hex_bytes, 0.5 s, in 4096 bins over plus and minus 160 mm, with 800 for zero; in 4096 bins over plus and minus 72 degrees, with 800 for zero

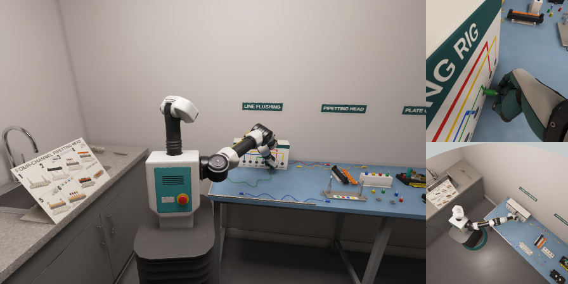R 409 711 1417, -11 84 52, 95 23 -18, 0, tips 15 38 105, 19 54 108, 7 45 63, -10 43 56, -22 42 51. Base. Camera 746, 0 34 94, 100 0 0

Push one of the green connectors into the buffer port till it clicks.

8177FF80B7FB80B7FCFFF8008008008008008008008008008008008008008008008017FF801
